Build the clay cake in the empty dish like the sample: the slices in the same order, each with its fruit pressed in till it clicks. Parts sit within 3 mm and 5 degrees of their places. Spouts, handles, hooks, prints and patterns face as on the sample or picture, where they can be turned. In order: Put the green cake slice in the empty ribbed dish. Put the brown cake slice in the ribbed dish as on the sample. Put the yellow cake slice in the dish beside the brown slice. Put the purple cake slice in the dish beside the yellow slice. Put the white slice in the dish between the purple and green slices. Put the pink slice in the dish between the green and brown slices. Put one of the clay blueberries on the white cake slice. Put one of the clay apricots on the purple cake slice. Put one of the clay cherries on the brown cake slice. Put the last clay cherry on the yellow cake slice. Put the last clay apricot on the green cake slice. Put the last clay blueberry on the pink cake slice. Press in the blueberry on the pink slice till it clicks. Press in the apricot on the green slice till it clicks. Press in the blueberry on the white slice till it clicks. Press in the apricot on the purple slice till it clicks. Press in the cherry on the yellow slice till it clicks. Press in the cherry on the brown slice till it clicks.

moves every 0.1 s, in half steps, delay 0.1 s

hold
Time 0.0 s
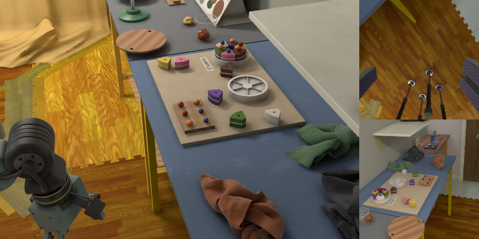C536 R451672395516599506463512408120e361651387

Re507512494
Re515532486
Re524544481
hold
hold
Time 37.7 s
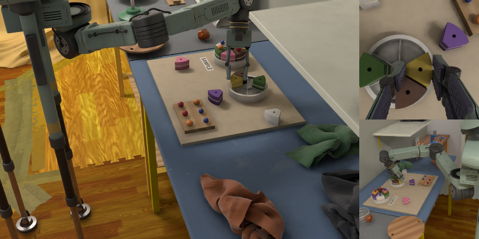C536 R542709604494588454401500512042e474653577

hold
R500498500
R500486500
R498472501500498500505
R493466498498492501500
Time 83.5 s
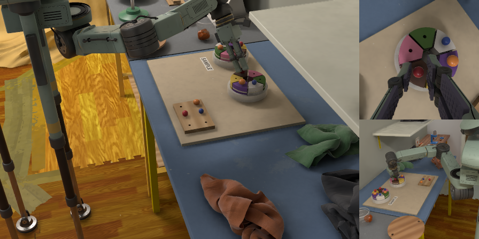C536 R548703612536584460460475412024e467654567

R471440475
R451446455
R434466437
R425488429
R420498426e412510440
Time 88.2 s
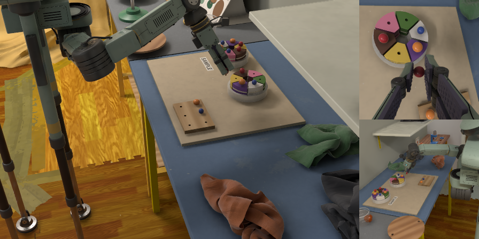C536 R534696597551584483509475404017e436660545

R538510533501482498500
R519506516
R505502505500498500500
hold
hold
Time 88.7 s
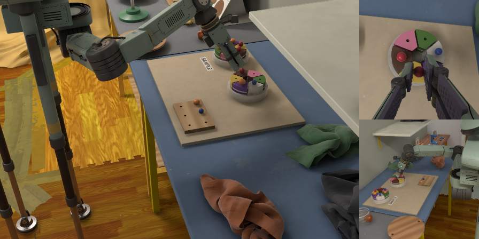C536 R541697604553584489519475405017e445662548

R499514498
R499526498
R499528498
R500522500
R500516500
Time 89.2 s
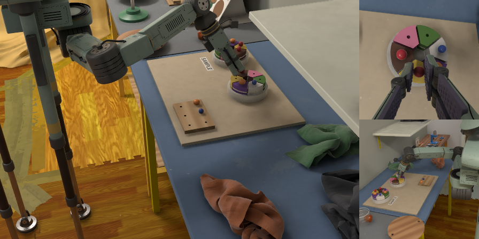C536 R541702603553584488519475405017e445663548

R500514500
R500510500
R500510500
hold
hold
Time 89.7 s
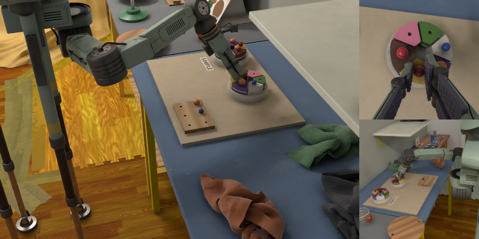C536 R541705603553584488519475405017e445665547

hold
R500500500500500500510
R500500500500500500507
hold
hold
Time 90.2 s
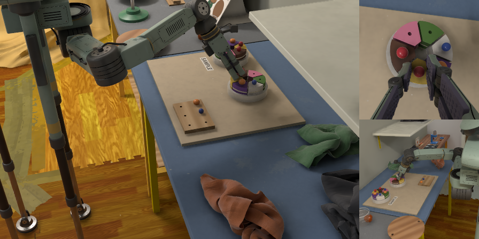C536 R541705603553584489519475405025e445665547

R500492500
R500476500
R493468496
R480466489
R460476475502500501506
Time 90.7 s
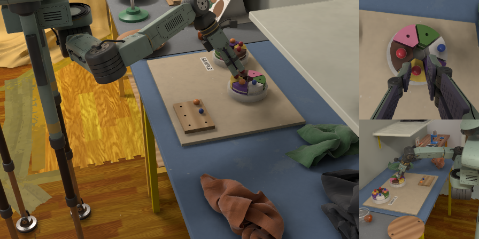C536 R540700603553584489519475405025e444663547

R436486461503500503500
R420500449503502503500
R415508446503502503500
R413522446503500505500
R418540449503500505500e407552477
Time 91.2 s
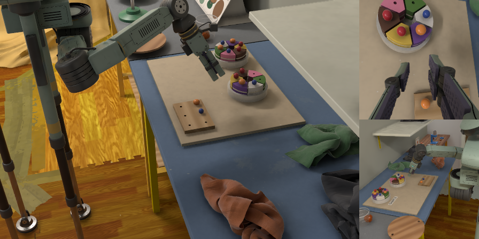C536 R521699591551585490519478404031e425665540

R433550458e419554484
R453544471501500504500e438534492
R471528483
hold
hold
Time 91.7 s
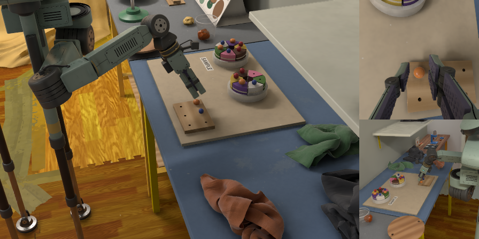C536 R507709582549587492520480404031e405676537

R500500500
hold
R499508498
R501522496
R502530493502500499500
R502528493
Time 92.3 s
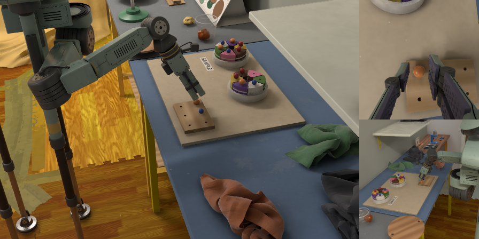C536 R507711582549587491520480404031e405677537

R501522496
R499514498
hold
hold
R500502500500500500470
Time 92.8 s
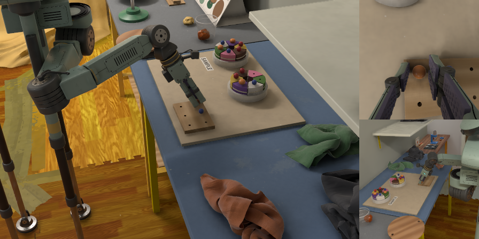C536 R507716581549587492519480404030e403680536

hold
hold
hold
hold
hold
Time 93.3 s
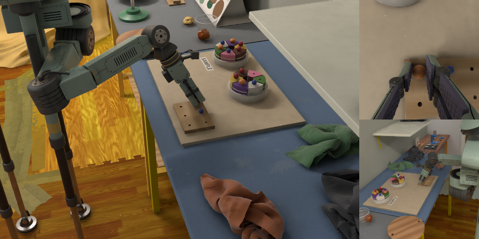C536 R507716581549587492519480404021e403680536

hold
hold
R502480499
R507458502
R523436508
R546422517
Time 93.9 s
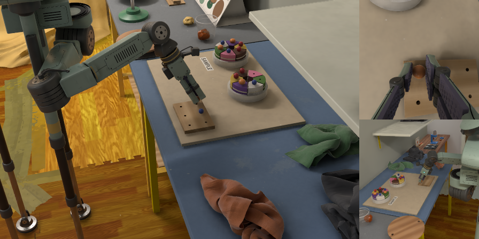C536 R508711581549587492519480404021e404678536

R569430525
R587444531
R598466536
R601484538
R601496538
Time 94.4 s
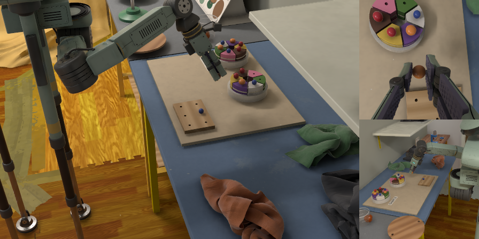C536 R527695588548587492520481404021e427665541

R601500538
R602506535
R595510533
R574512528
R548510516
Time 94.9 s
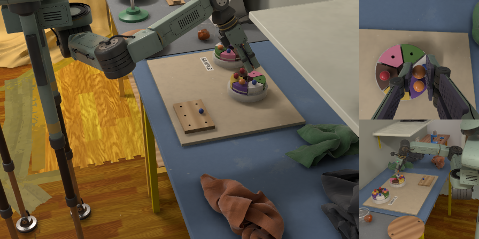C536 R554695598548587493520481404021e453662553

R524506506
hold
hold
hold
R500514500
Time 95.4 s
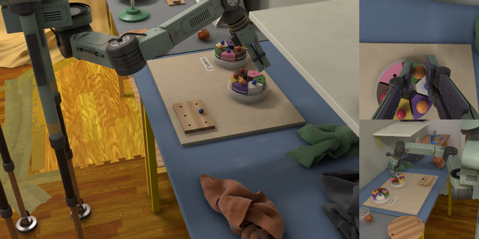C536 R561696601549587492520480404021e458662556

R501526502
R500532500
R498530501
R498522501
R500514500
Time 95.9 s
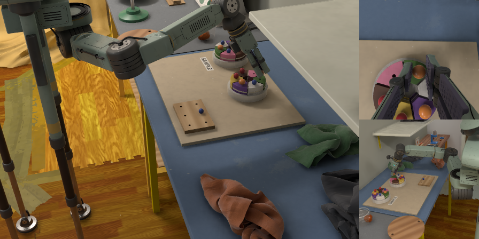C536 R561703601549587492519480404021e457665555

R500510500
R500510500
hold
hold
hold
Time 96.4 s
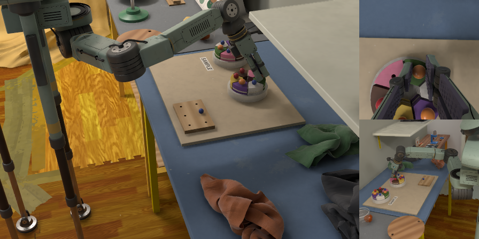C536 R561705601549587492520480404021e457667555

R500500500500502500510
R500500500500502500509
hold
hold
R500490500
R500470500
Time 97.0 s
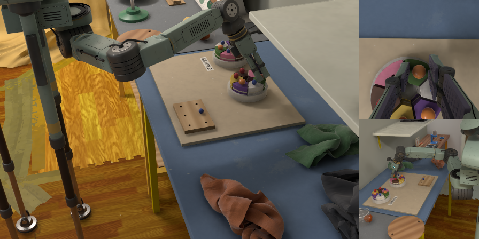C536 R561705601549587492519480404030e457666555

R485458491500500500494
R461456477499500502500
R438466461
R418484449499500504500
R409496443499500504500e416510454
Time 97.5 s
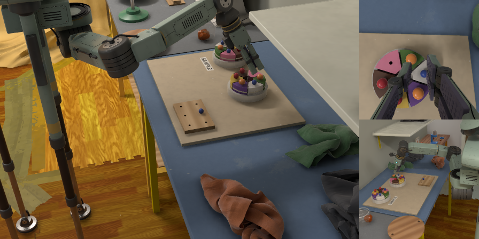C536 R553696596548587491519480404024e451662551

R406500442499500504500
R404508442500502506500
R404514441498502507500
R409530443
R416550448499500504500
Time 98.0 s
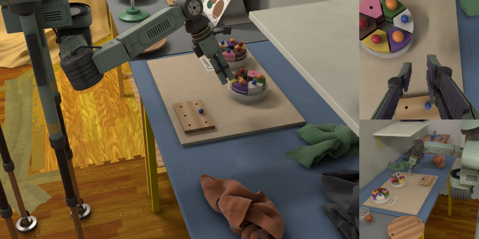C536 R527696580545589489519479404024e425665541

R429556457500500506500
R446550467
R466534480499502502500
R485514491
hold
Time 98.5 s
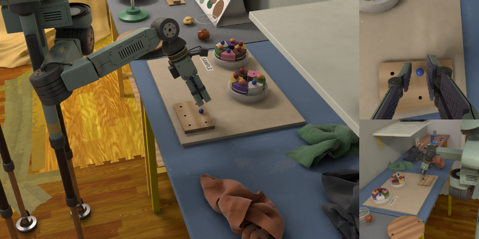C536 R510709570543590488519479404024e406674537

R500500500501500502500
hold
hold
R501514498
R502528493
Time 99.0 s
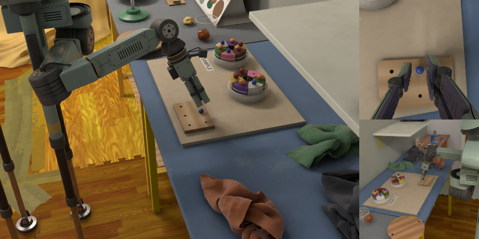C536 R510709570542590488519479404024e406673537

R502530493
R500526494
R501516496
R499508498
R500504500
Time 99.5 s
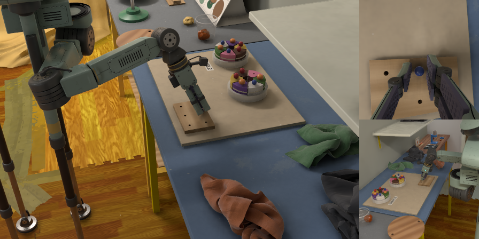C536 R511715568542590488519479404024e405677537

hold
R500502500500498500476
hold
hold
hold
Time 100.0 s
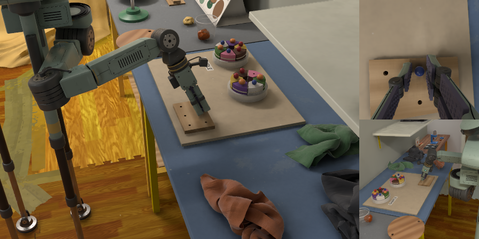C536 R510716568542590489520479404020e404677537

hold
hold
hold
hold
R501482502
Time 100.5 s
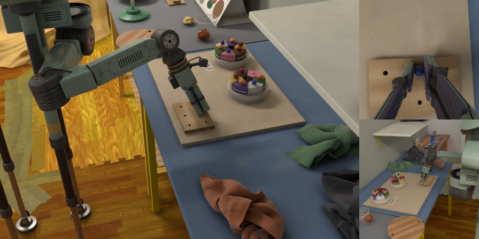C536 R510716568542590489520479404015e404678536

R503462503
R516440514
R532426527500496500500
R549432543500494500500
R562444554500492500500
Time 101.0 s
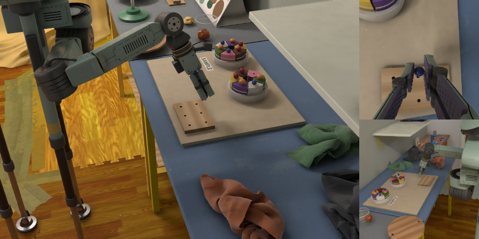C536 R515702572543590489521479405015e410670537

R570466562500492500500
R573482566500490500500
R573494566499490498500
R574500567499490498500
R574502567499490498500
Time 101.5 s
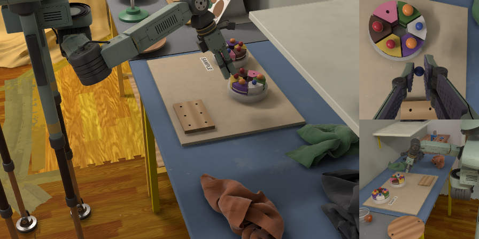C536 R535695590542590493530479407015e434662544

R573502566499490498500
R573506564499490498500
R568510561501492498500
R552510546501494498500
R532508529499496498500
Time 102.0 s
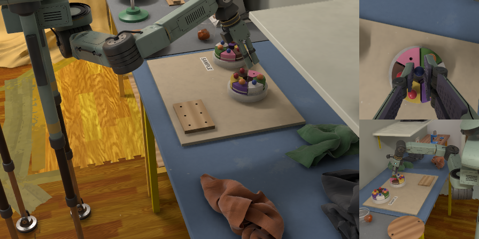C536 R554697608543590497537479410015e456660555

R516504512
R505502503500498500500
hold
hold
R500514500
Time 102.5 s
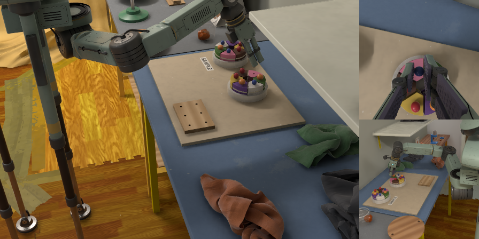C536 R557697610544590498539479410015e460661558

R500526500e500520494
R500528500
R500522500
R498516501
R500512500
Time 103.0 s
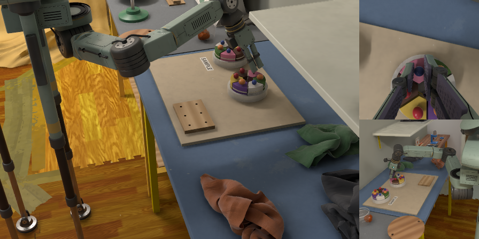C536 R557703610543590498539479410015e460664557

R500510500
R500510500
hold
hold
hold
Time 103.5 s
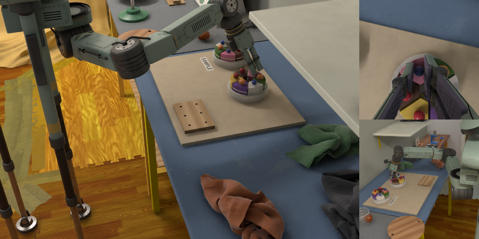C536 R557705610544590498539479410015e460666557

R500500500500500500510
R500500500500500500507
hold
hold
R500492500
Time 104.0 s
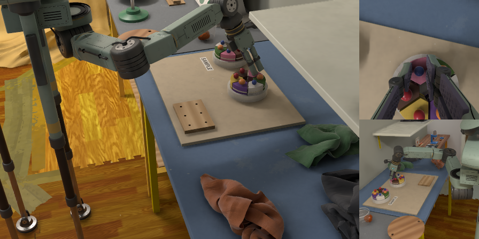C536 R557705610544590498539479410022e460666557

R500474500
R500472500502502506478
R501484498503502518500
R501496498501502527500
R502502499502502531500
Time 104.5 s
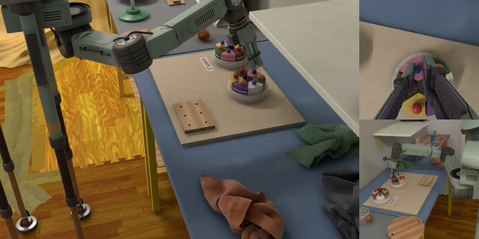C536 R557701610535594498540483410008e462663559

R502502499502504531500
R501502498502504531500
R501502498501502529500
R501500498501502529500
R502504499502502522500
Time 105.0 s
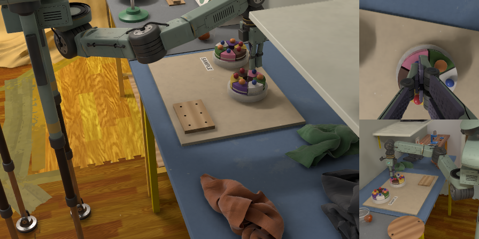C536 R558701609507600500540497409000e472661570

R500514500501502510500
R500520500
R500522500
R500526500
R502538499
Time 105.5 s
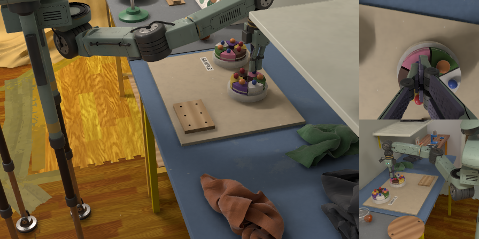C536 R557704609500600500539500408000e476662575

R502542499
hold
hold
R502520499
R502500499
R505488495
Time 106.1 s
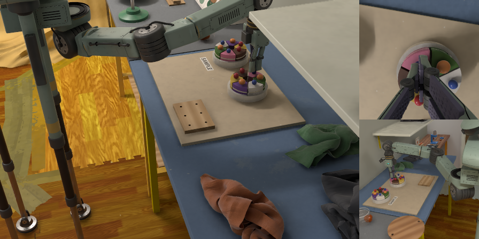C536 R557704609501600500539500408000e476662574

R507482486
R512486468
R519498454
R516506461
R509510479
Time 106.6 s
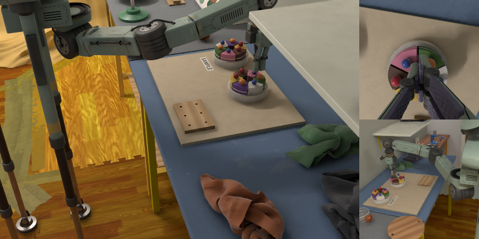C536 R560702603500600500539500408000e477661575

R504518493
R501528498
R500534500
R502546499
R502548499
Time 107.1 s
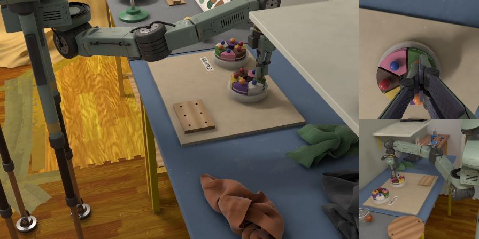C536 R561704600501600500539500408000e477662575

hold
hold
R501522498
R501500498
R497492495
R490488486
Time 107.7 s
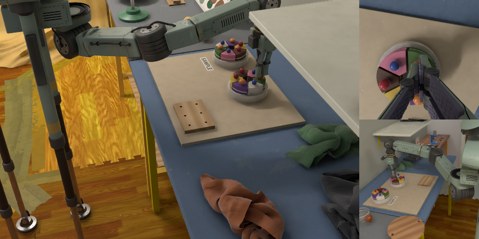C536 R562704600500600500539500408000e477662575

R480488472
R471496460
R475504467
R487510481
R496520493
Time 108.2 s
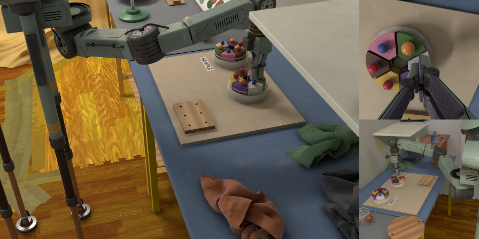C536 R556702592500600500539500408000e471661569

R499528498
R499536498
R499546498
R499550498
hold
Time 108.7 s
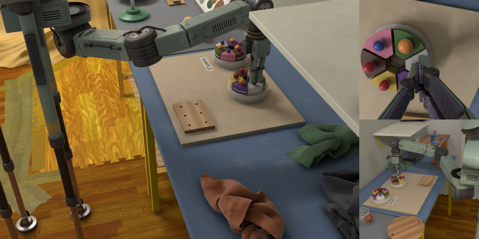C536 R556704592502600500539499408000e470662567

hold
R499524498
R499500498
R494490500
R484484500
R464486503
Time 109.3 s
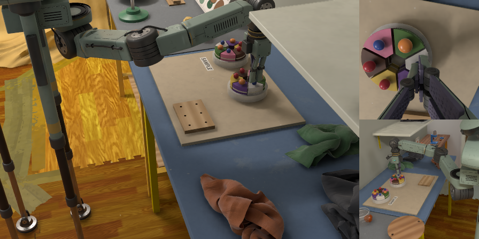C536 R555704592500600500539500408000e470662567

R452496506
R460504506
R476508504
R490520501
R498528501
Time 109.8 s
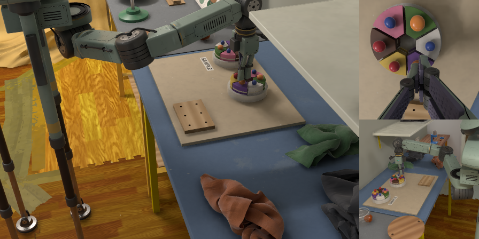C536 R546703593501600500539500408000e463661561

R500534500
R500546500
R502548499
hold
hold
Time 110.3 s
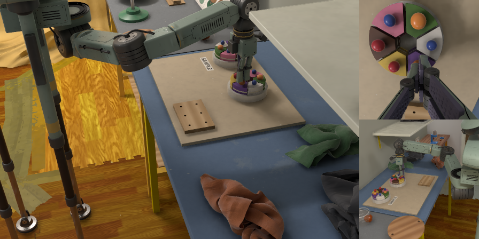C536 R546704593502600500539499408000e463662560

R502522499
R500500500
R498490507
R494482516e505498505
R488486532
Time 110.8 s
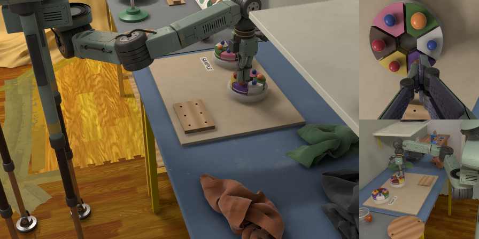C536 R545703593500600500539500408000e463661561

R483498544
R485504537
R491508521
R496518509
R501528502
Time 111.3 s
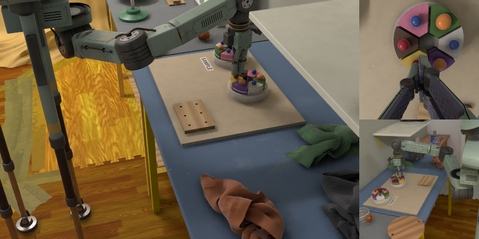C536 R542702602500600500539500408000e464661561

R500534500
R500546500
R502548499
hold
hold
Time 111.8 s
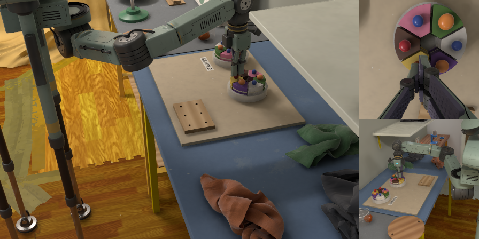C536 R542704602502600500539499408000e463662560

R502522499
R502500499
R505490505
R509486512
R520490528
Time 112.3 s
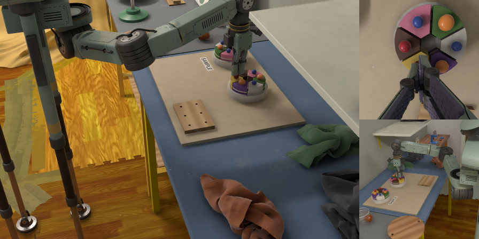C536 R542703603500600500539500408000e464661562

R529498540
R523504533
R513508519
R506518507
R502528501
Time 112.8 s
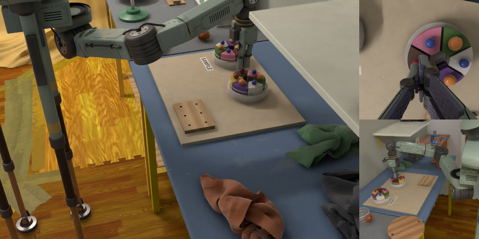C536 R548702610500600500539500408000e470661568

R500534500
R500542500
R500544500
hold
hold
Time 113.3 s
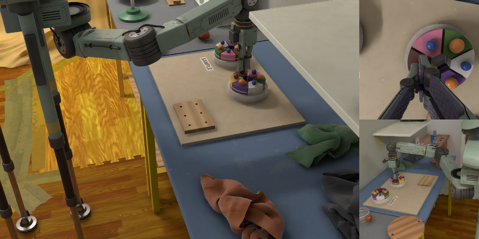C536 R548704610502600500539499408000e470662567

R500520500
R500498500
R498480501501500502500
R490462501503500495540
R477438498507500486540
R467424498510500477540
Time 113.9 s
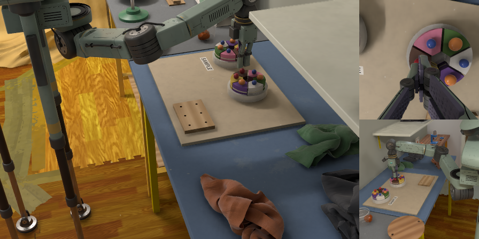C536 R547699611502600501539500408000e469659567

R458416499513500472540
R457426501513500470540
R457444501513500470540
R457464501515500469540
R456484499515500469540
